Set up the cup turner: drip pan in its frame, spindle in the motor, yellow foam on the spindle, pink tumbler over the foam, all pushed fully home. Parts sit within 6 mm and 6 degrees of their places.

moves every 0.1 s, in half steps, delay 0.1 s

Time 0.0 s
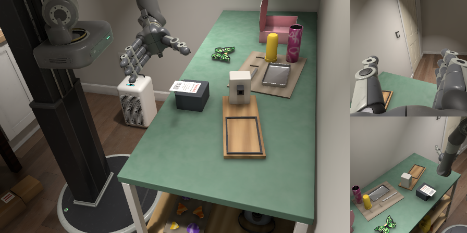C537 R473603459508507401403524493152t500408676i530590678m500590678r470590678e445503541

hold
B501500495
B504500482
R499500498 B508500465
B511500451
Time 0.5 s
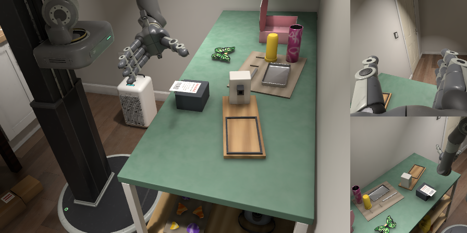C537 R471603456505507400403524497152t500408676i530590678m500590678r470590678e446503539

R500502496 B513499441
B514499435
R499500498 B513499437
B512499442
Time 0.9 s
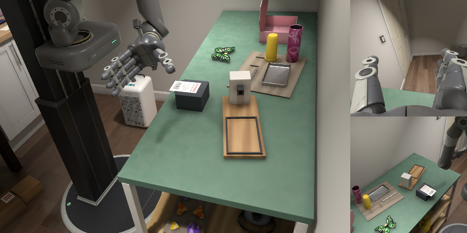C537 R460603437486507401404524515152t500408676i530590678m500590678r470590678e451503525

B510499452
B508500467
R501500501 B504500484
R503500503
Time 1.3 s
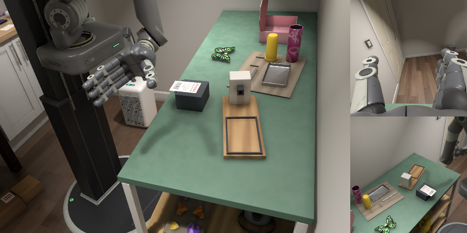C537 R451603425474507404407524527152t500408676i530590678m500590678r470590678e453503512

hold
hold
hold
Ri500501500r500501500
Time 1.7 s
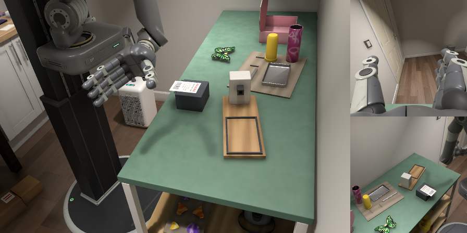C537 R451603425474507404407524527152t500408676i530590678m500590678r470590678e454503511

Ri500508497r500508497
Ri500517491r500517491
Ri500528483r500528483
hold
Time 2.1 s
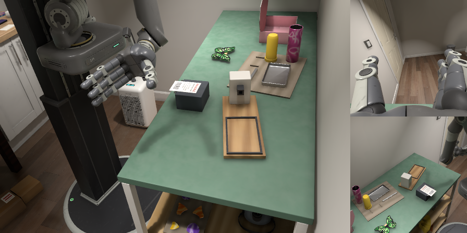C537 R451603425474507404407524527152t500408676i530601673m500590678r470601673e454503511

Ri500517487r500517487
Ri500509493r500509493
hold
hold
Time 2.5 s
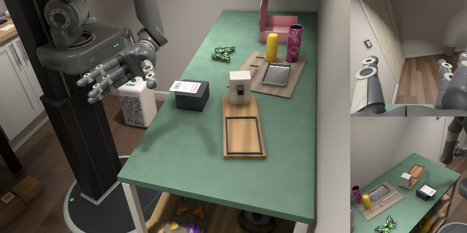C537 R451603425474507404407524527152t500407676i530624658m500590678r470624658e454503511

R515506513500492506500t500506500m500494500
R532514527501484510500t500512500m500488500
R546520539503476514500t500511500m500489500
R558522544504472518500t500510499m500490499
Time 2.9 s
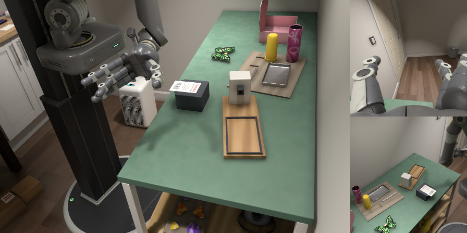C537 R456605429481506402404519519142t500416677i530625657m500581679r470625657e455504514

R567524546503470520500t500508499m500490499
R573524546503470520500t500507500m500490500
R576524546503470520500t500506500m500495500
R579522546503468520500t500505500m500499500e511510526
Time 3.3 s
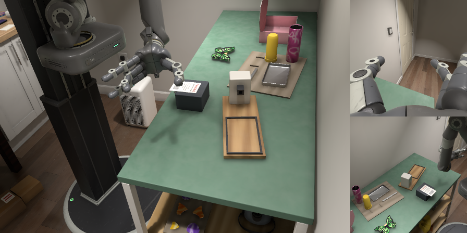C537 R472610439503508400400503497121t500425676i530625657m500569678r470625657e460507521

R582522546503468520500t500501501i500498501m500490501r500498501
R583522545503468520500t500499500i500499500m500499500r500499500
R584522546504468521500t500503500i500501499r500501499
R583520547505468520500t500506500i500500501m500494500r500500501
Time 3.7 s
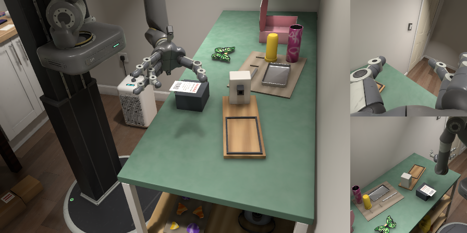C537 R490616450525512404404487474114t500427677i530623658m500564679r470623658e462510527

R583520547504468518500t500513500i500496504m500482500r500496504
R586520547504468518500t500501500i500499501m500499500r500499501e497498506
R586520547504468521500t500498499i500502498m500508499r500501498
R583518547504468521500i500505496
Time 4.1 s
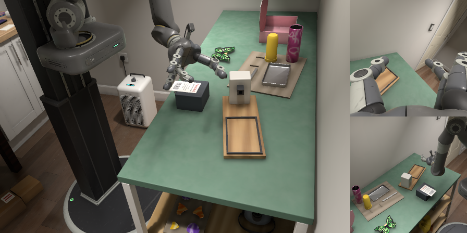C537 R510620461544519412416475452100t500434677i530620661m500557679r470620661e462510531

R580518550504468518500i500505496
R582518552504468518500i500502498m500503500r500503497
R579518552505468520500r500503497
R576518552505468520500i500501499r500503497
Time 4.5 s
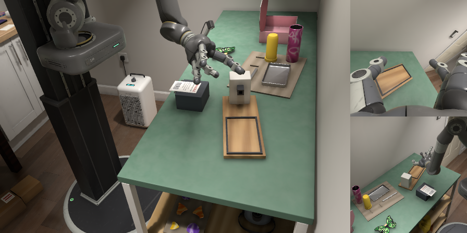C537 R529625472560529425434464434112t500431676i530624658m500567678r470619662e461510532

R573518552504468521500r500503497e496494484
R572518553504468521500r500503497e497494480
R570518554505468520500r500503497
R567518554505468520500
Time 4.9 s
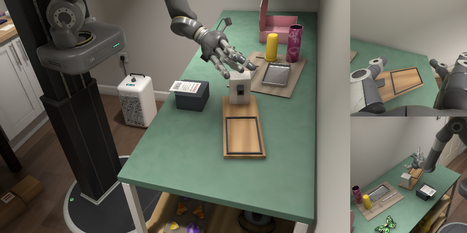C537 R545629485570541442458457420113t500431676i530623658m500567678r470617664e461509530

R565518557505468520500r500505496
R562518557505468520500r500506495
R557518556505468520500
R555520556505468520500r500505496
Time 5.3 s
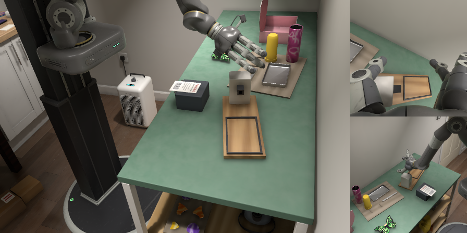C537 R560634498574554460485455412113t500431676i530623658m500567678r470618663e462509528

R552520556505468520500r500505496
R550522557504468521500r500505496
R546522556504468521500r500503497
R543522556505470520500
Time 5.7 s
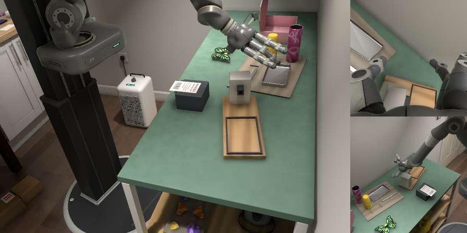C537 R571639511572566479514457411113t500431676i530623658m500567678r470623659e464512527

R539524554505470520500
R536524554504468521500
R533526554504468521500
R532528550505470520500
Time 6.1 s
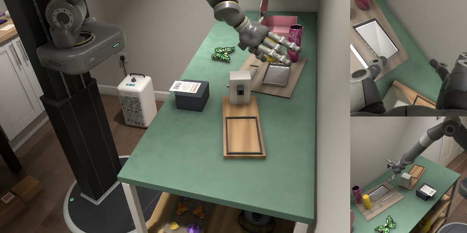C537 R580645524563577497541463416113t500431676i530623658m500567678r470624657e469517526

R529530547505470520500
R526530547505468520500
R524532544505468520500
R522534540504470518500
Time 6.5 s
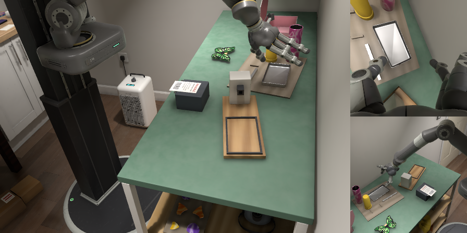C537 R585652535549586513565474428113t500431676i530623658m500567678r470624657e476526523

R519538534503470520500e537568498
R518540533504470521500e538578505
R517540528505470520500e537586500
R515540521504472518500
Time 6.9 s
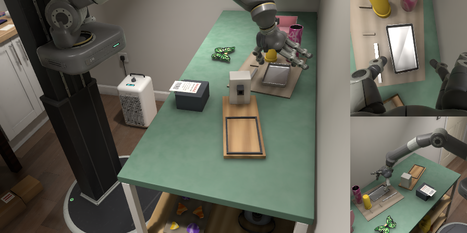C537 R589661544530592525583487445113t500431676i530623658m500567678r470624657e484541523

R510538513504476516500
R506530509503480511500
R503516503
R500504500501498501500
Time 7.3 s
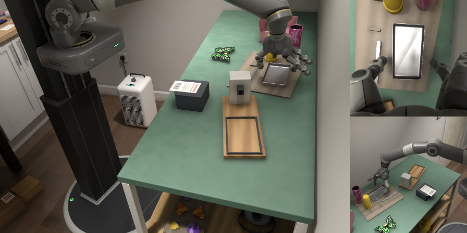C537 R591668547515594530592498460113t500431676i530623658m500567678r470624657e490560522

hold
hold
hold
hold
hold
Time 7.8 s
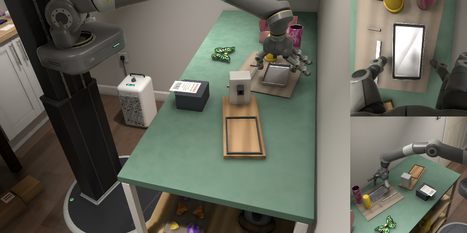C537 R591668547515594531592498460113t500431676i530623658m500567678r470624657e491562521

R500498497
hold
hold
hold
R499514501
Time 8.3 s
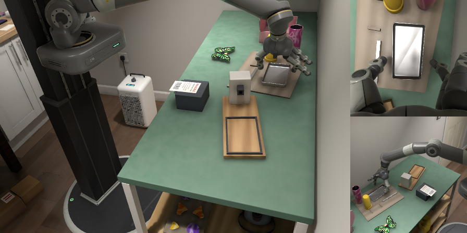C537 R591668546515594531592498460113t500431676i530623658m500567678r470624657e491562521

R497526503
R499534504500502500500
R501534504
R501530504
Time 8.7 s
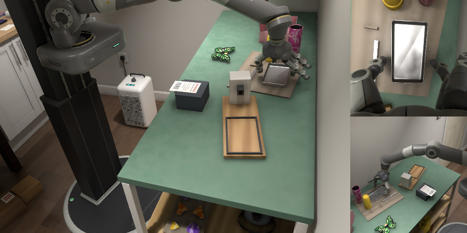C537 R591674547515594531591498459113t500431676i530623658m500567678r470624657e491565522

R501524504
R501512501
hold
hold
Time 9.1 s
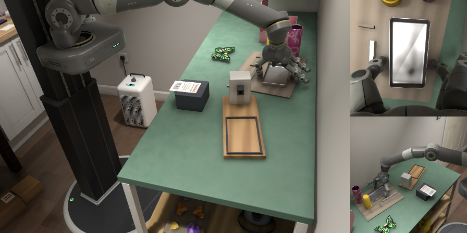C537 R591678548515594531591498459114t500430676i530623658m500567678r470624657e492570522

R500504500t500509500i500501499m500491500
R501506501t500512500m500488500
Rt500512500m500488500
Rt500511500i500502498m500499500
Rt500510501m500503500
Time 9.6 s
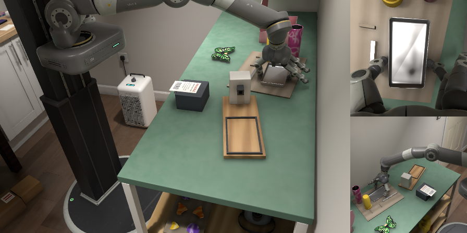C537 R591678548514594531591499460099t500434675i530623659m500557678r470624657e492571522

R503504500t500502501i500502498m500493500r500499501
R504504499t500510502i500499501m500479499r500494505
Rt500519501i500495504m500466496r500493506
Rt500523500i500492506m500467495r500492506
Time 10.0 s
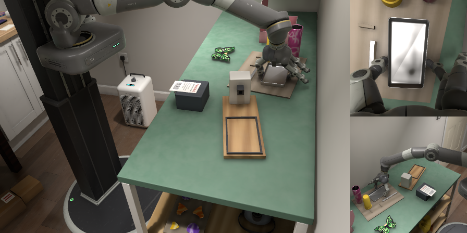C537 R591678548515594531591499460095t500435676i530621660m500553678r470621660e492570522

Rt500526499i500491507m500468495r500492506
R500502500t500521499i500492506m500473496r500492506
R500490500t500519500i500492505m500475497r500492505
R500472500t500517500i500494504m500477497r500492505
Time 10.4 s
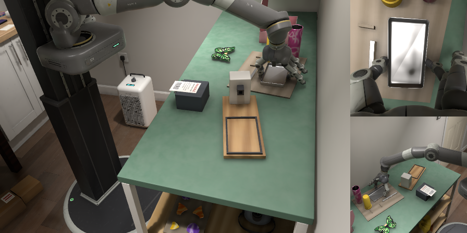C537 R591678548515594531591499459094t500436676i530611668m500553678r470612667e492570522

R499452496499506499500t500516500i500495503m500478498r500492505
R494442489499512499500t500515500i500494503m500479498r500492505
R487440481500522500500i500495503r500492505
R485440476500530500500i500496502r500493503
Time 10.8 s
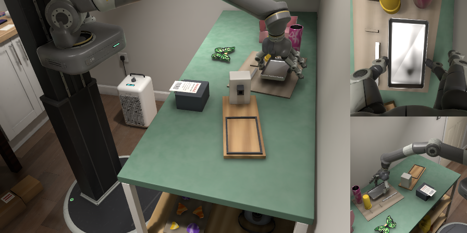C537 R590668546518594529588498453094t500436676i530603673m500554678r470602673e490560523

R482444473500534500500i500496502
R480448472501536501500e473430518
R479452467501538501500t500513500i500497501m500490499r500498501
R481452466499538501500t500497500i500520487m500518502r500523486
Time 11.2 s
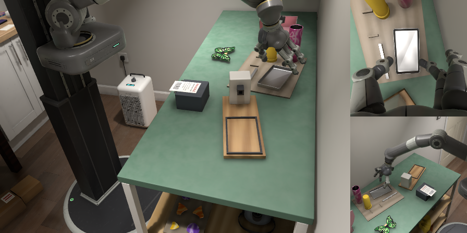C537 R587656540525594524572498431062t500449676i530599675m500534676r470596675e485542525

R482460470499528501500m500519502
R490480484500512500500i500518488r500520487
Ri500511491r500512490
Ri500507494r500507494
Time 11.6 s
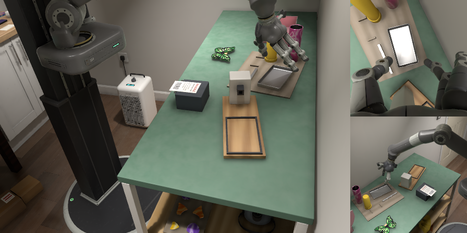C537 R584649535529594519560498420083t500446676i530619662m500552678r470619662e480532527

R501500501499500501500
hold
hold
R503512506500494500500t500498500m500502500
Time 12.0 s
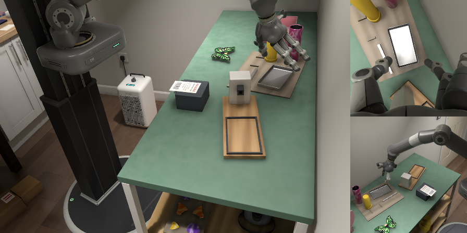C537 R584649535529594519560498420084t500445676i530624657m500553678r470624657e480533527

R507524513500488500500t500490500m500510500
R513540521500482500500t500486500m500514500
R517550528500478500500
R515556530500476500500
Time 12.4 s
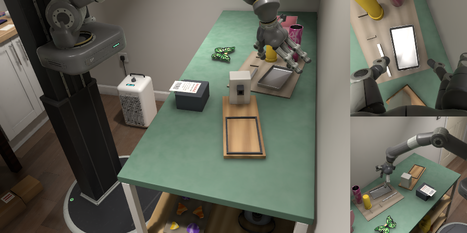C537 R586656538526594521568498427104t500436676i530624657m500563679r470624657e483538527

R514554528500476500500
R511544520501480499500
R508532511501486499500
R503516503
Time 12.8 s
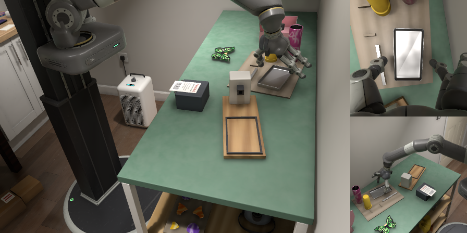C537 R589667544522594526579498439112t500432676i530624657m500566678r470624657e488551526

hold
hold
hold
R500500500
R501500501
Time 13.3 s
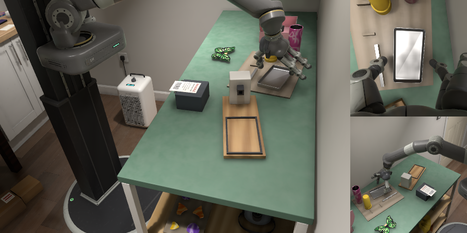C537 R589668544522594526580498440112t500431676i530624657m500566678r470624657e488553526

R500500503
hold
hold
hold
R501516501
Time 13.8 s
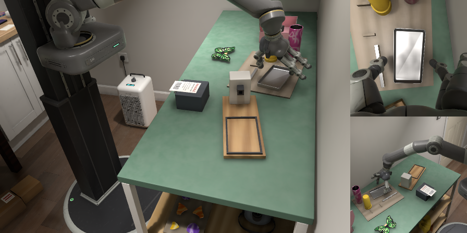C537 R589668545522594526580498440112t500431676i530624657m500566678r470624657e488553526

R501530504500498500500
R503538506
R504538504
R504534504
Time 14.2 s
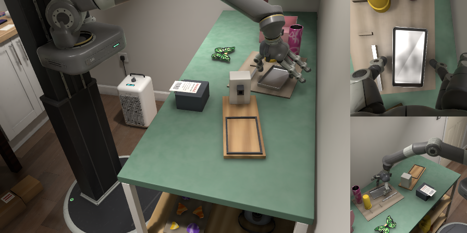C537 R590673545521594526580498441112t500431676i530624657m500567678r470624657e490558526

R503526503
R500514503
R499510501
hold
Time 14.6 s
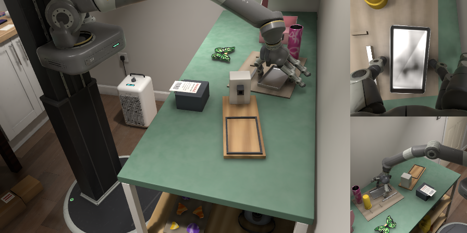C537 R590678546521594527581499441113t500431676i530624657m500567678r470624657e491563526

hold
R499508501t500511500m500493500
R499506501t500514500m500489500
hold
Rt500501500m500499500
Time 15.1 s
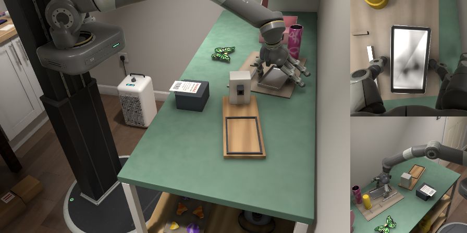C537 R590678546521594527581499441106t500434676i530624657m500563678r470624657e491563526

Rt500508501i500497503m500488500r500497503
Rt500517501i500493506m500475499r500493506
Rt500526499m500465496r500493506
Ri500492506r500492506
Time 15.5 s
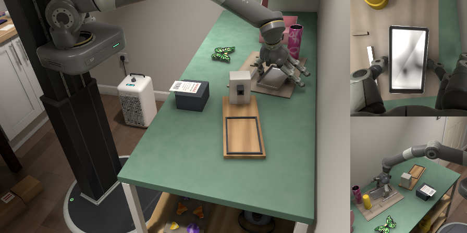C537 R590678546521594527581499441096t500436676i530622659m500555678r470622659e491563526

Rt500528498i500492506m500467495r500492506
Rt500526498i500492506m500468495r500492506
R501504499t500524499i500492505m500471496r500492505
R501492499t500522499i500492505m500473497r500492505
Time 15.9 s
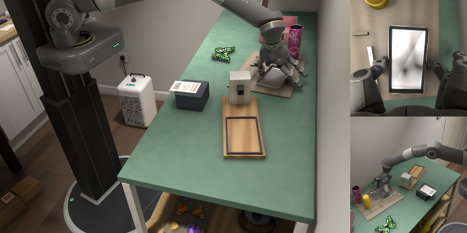C537 R590678546521594527580499441094t500438676i530612667m500555678r470612667e490562526

R500478497t500521499i500492505m500475497r500492505
R499460496499504499500t500519499i500492504m500476497r500492505
R496450493500508500500i500494503r500493504
R490442484500518500500i500496502
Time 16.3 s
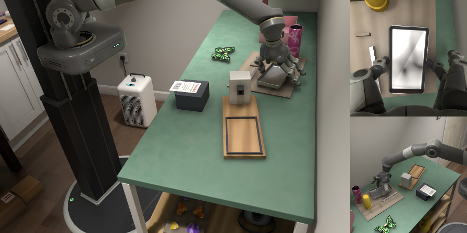C537 R590673546522594526580498440094t500439676i530603673m500556678r470603673e490558527

R486438474500528500500i500495502m500476498
R482438470500534500500
R480444469500536500500
R481448466500534500500t500519499m500470496r500498500
